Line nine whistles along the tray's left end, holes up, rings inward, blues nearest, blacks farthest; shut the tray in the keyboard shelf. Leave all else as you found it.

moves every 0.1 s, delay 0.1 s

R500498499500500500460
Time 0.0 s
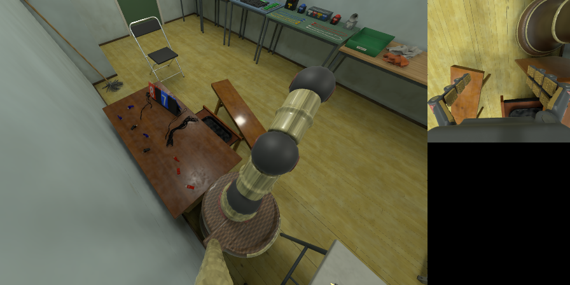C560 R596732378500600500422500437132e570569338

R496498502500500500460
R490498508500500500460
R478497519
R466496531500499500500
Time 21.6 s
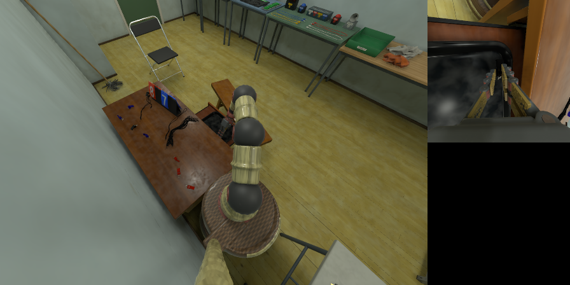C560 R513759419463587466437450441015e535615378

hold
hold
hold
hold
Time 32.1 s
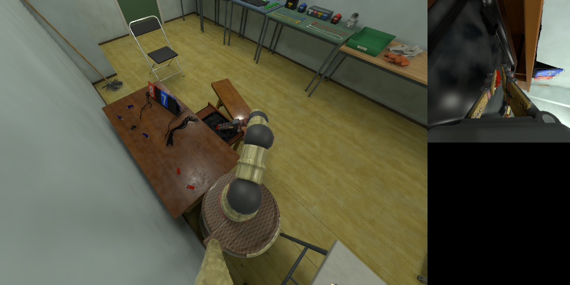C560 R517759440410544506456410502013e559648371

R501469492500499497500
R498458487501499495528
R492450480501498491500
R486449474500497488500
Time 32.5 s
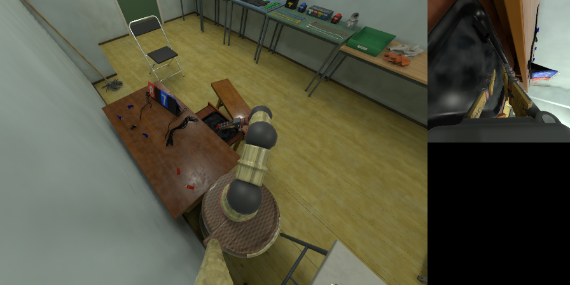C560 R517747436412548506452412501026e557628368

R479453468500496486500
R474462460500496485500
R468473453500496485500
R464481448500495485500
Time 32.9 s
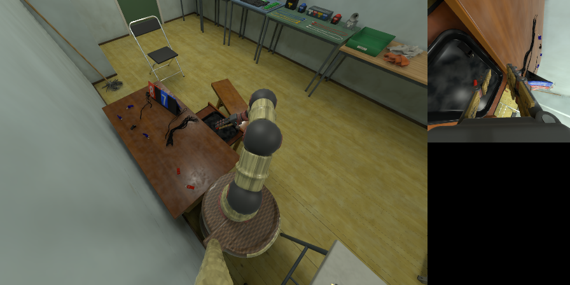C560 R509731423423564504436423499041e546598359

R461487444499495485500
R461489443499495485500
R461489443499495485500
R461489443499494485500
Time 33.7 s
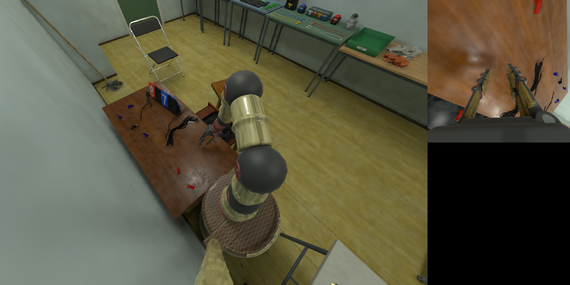C559 R478722379457590496410457490041e516566332

R461490445498495485500
R461490445498494485500
R459494447497494485500
R457497449497495486500
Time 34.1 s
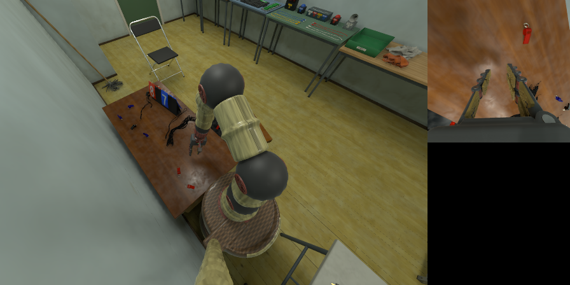C559 R465719360476597493404475485041e503558325

R455503453497495486500
R456507458497496487500
R464508468497497490500
R476505478497498493500
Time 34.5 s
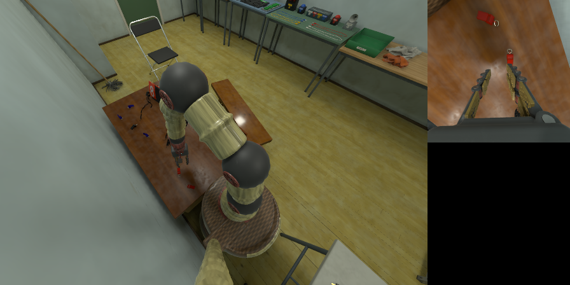C559 R445720339499599489402496478041e478557318

R488501489
hold
R500499500499500501500
hold
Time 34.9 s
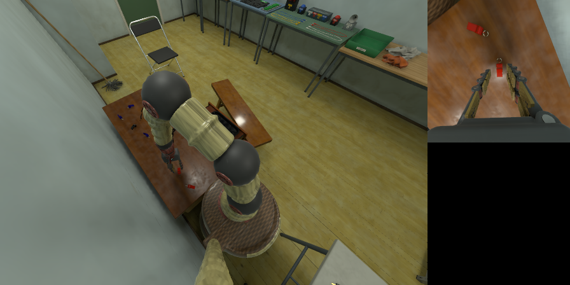C559 R441722335503599487403500477041e475559317

hold
hold
hold
R502499501
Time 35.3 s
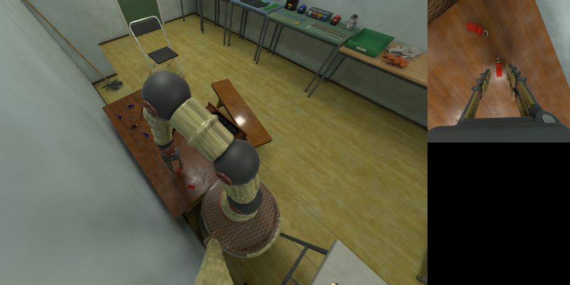C559 R440722335503599487403500477041e475559317

R503499501
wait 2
R501498500
hold
R501500500500500500492
R500507499
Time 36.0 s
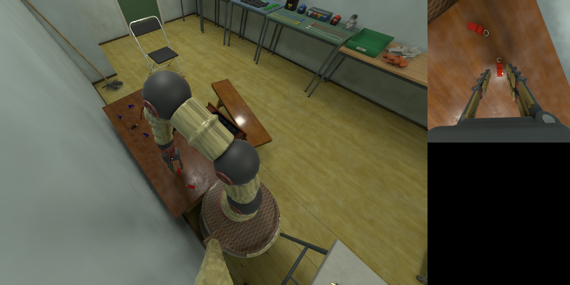C559 R441722335503599487403500477041e475559317

R500515497
R500522496500501500500
R501523496
R501517497
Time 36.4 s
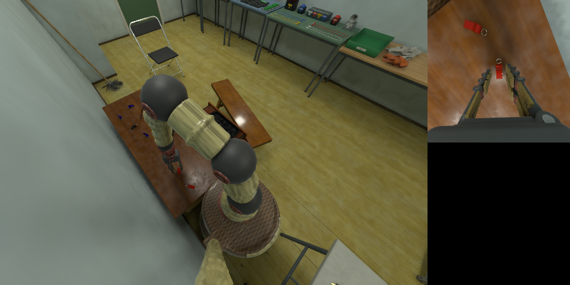C559 R440729334503599486403500478033e470565320

R502509498500500500482
R502504499
hold
hold
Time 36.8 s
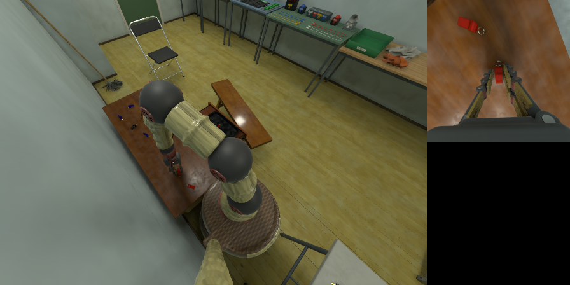C559 R440733334504599486403501478023e469567321

R501493501
R502487503500501500500
R508479509501505500500
R517476517502511500500
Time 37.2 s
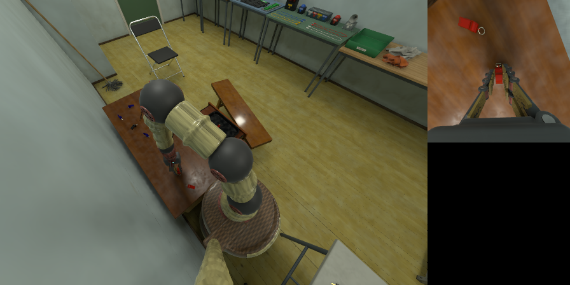C559 R441730334504599486402501479019e472564320

R531477530503520499500
R542483542503529498500
R543490553503533497500
R536494559504534497500
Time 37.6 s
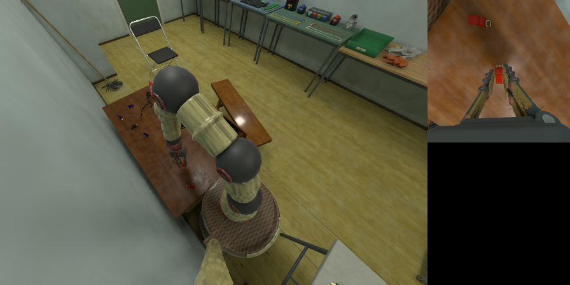C559 R453723348500599489400501510019e484558327

R528497564504535497500
R524498566504535498500
R522499569504535498500
R522499569504535499500
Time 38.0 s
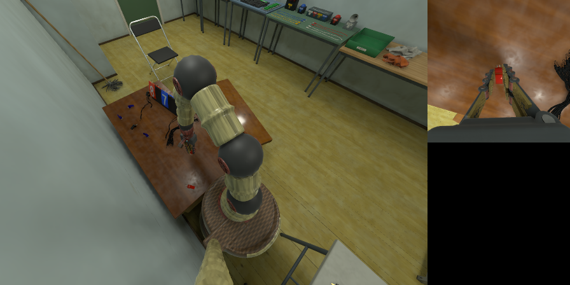C559 R464722373499600493416503555019e492561338

R522500569504535499500
R522500569503535500500
R521500569503535500500
R521499569503535500500
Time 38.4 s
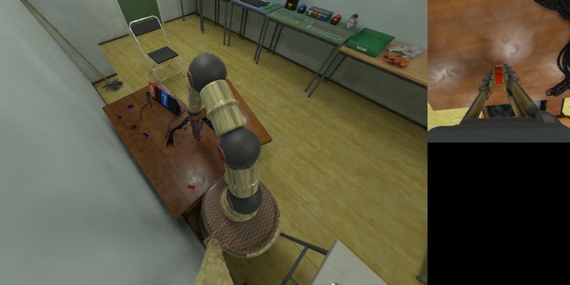C560 R472722401497600497452501588019e499567350

R521499569503534501500
R521499569503534502500
R521500569503535502500
R519501567503535502500
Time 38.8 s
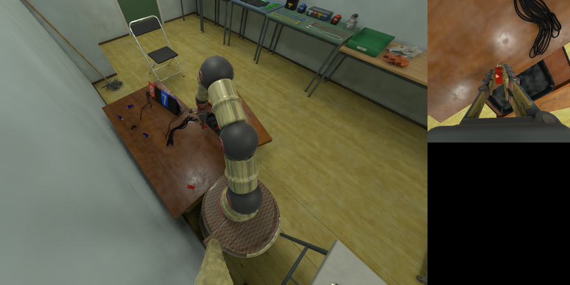C560 R481722428494600501498499600019e505576361

R516508562503535502500
R512519555502535503500
R504536543502534503500
R498548532502533504500
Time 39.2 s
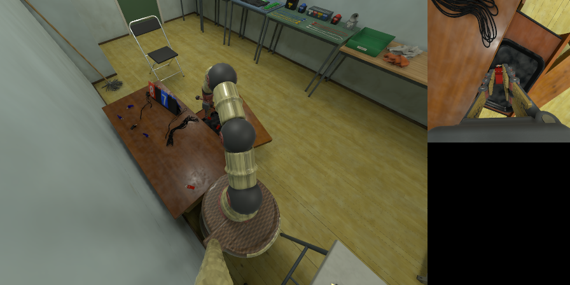C560 R487727452492600505545499589019e509592372

R495554519502528503500
R496549511502521503500
R498541503502512502500
R501533497
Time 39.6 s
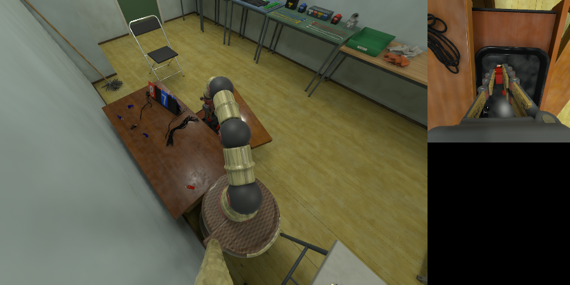C560 R486746460491599509571500570019e508606377

R503524493501502500500
R504517491
R504508493
R504504493
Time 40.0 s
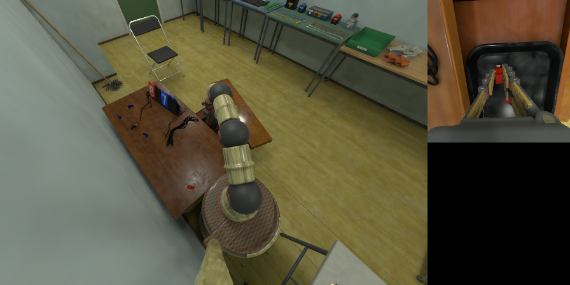C560 R487757458491599510575500566019e508613379

hold
R501501497500499500512
hold
R500498498500500500500
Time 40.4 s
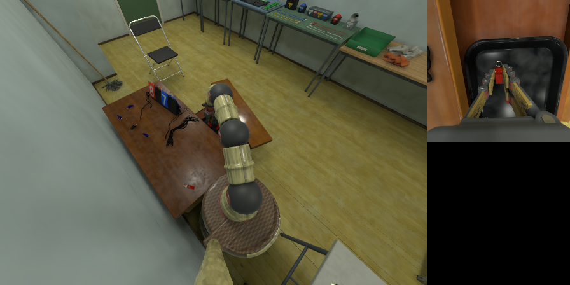C560 R488759457491599510574500567019e509613379

hold
hold
hold
hold
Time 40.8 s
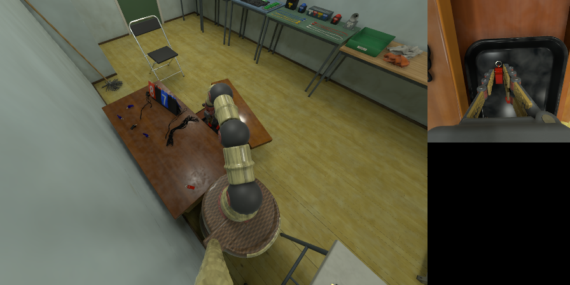C560 R488759457491599510575500566027e509613379

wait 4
R500497499
R499497498
hold
hold
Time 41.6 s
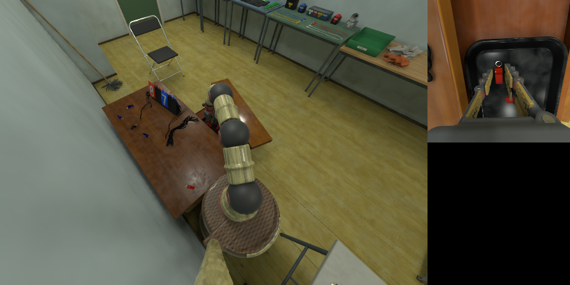C560 R488758457491599510575500566032e509613379

hold
R500494499
R500489498
R501482498
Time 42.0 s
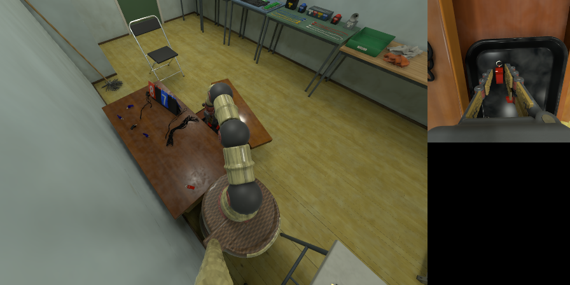C560 R488757457491599510575500566032e509612378

R501476497
R502469497500499500500
R503462495500495499510
R507453484500482496500
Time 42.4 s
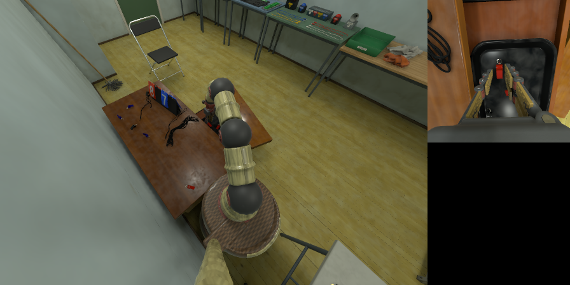C560 R489746456491599510573500568032e510602375

R509449471501468494500
R505455456501458492500
R498468445500453491500
R489483436498451491500
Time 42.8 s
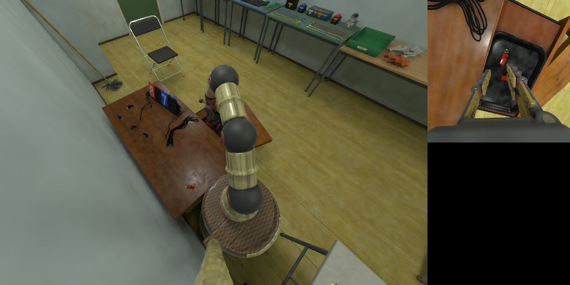C560 R491729441496599509529492595042e509582365

R483492432497451491500
R480496428496451492500
R480496428496451492500
R481495428496452493500
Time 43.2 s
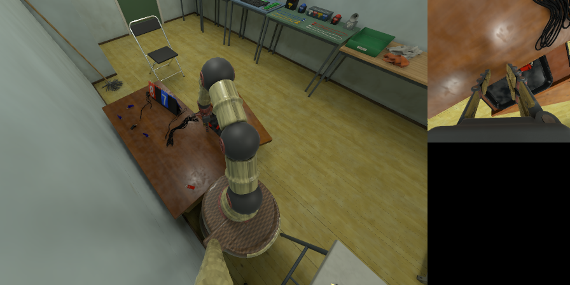C560 R484727414503600506462496592042e502571353

R481496429495452493500
R481496429493452494500
R481496429492451494500
R481496429492452494500
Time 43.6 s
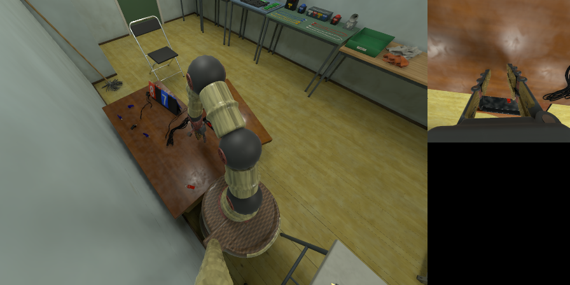C560 R478725390508600504417505556042e496565344

R481496429491452495500
R481496429490452495500
R482496429489452496500
R482496430489452496500
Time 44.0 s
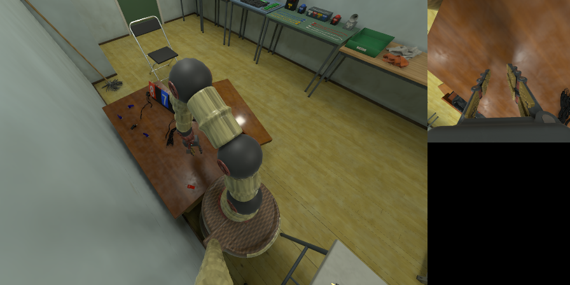C559 R469724359516599500403516483042e484559328

R482496429488452496500
R482496430487453497500
R482497430486453497500
R483497433486455498500
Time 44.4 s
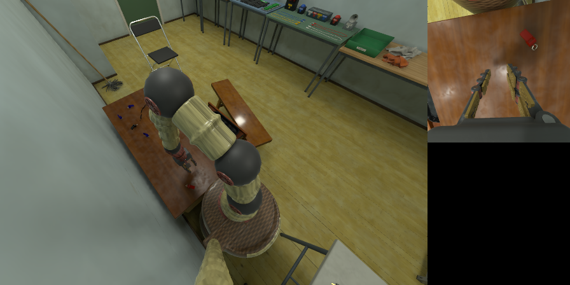C559 R463723334522598498430515431042e477557317

R483497437486458498500
R488497451488468499500
R492498467491479499500
R497498485495490500500
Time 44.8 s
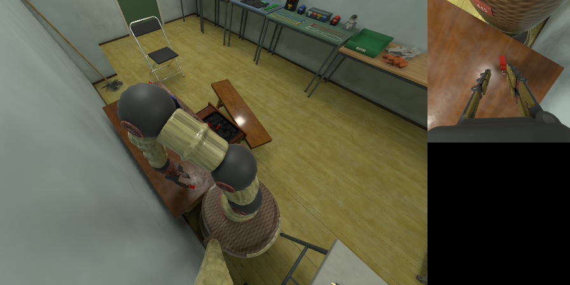C559 R457722311527596496477502403042e468556302

R499499495
hold
hold
hold
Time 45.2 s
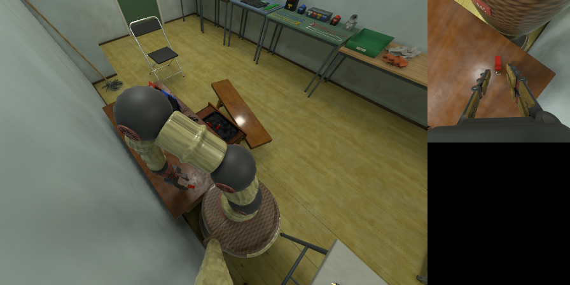C559 R456722309527596495480500402042e467556301

hold
hold
R501499501
hold
hold
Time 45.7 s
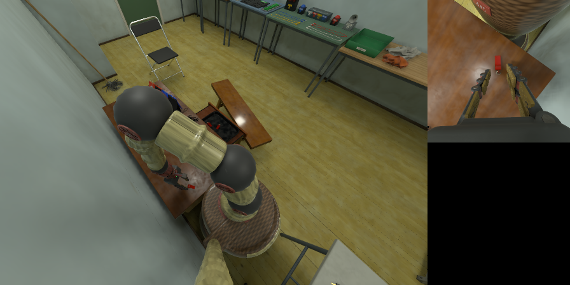C559 R456722310527596495480500402042e467556302

hold
R504506500500500500492
R507513500
R510521499
R509523499
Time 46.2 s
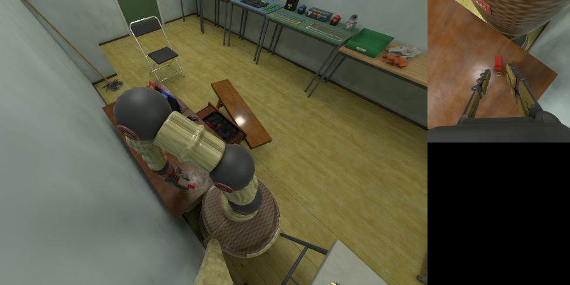C559 R457726310527596495480500402041e464560304

R508519498
R505511499500500501481
R503505499
hold
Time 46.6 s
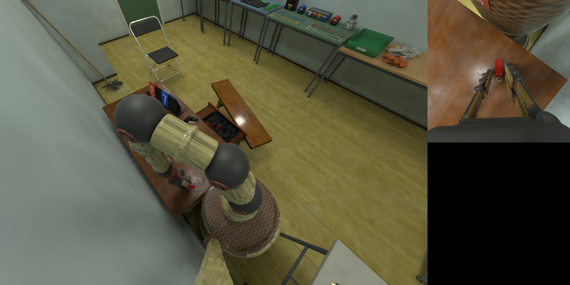C559 R460733309527596494480500402027e461565305

hold
R501499500
hold
hold
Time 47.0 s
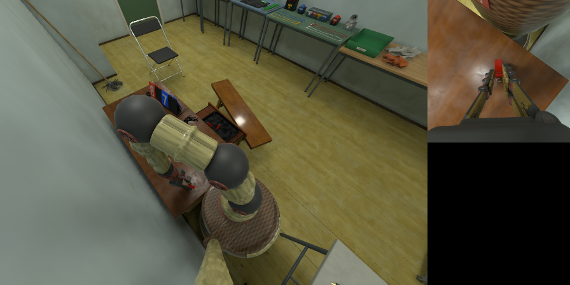C559 R460734309527596494480500402019e461565305

R500494501
R499488502
R503480507
R512477514500499500500
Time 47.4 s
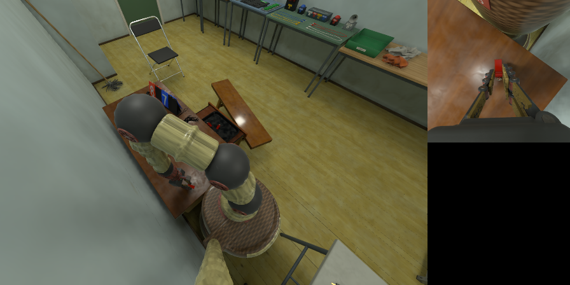C559 R459731310527596494480500402019e464562305

R527479528500497500500
R539483540500496500500
R539488551500496500500
R531492558501495499500
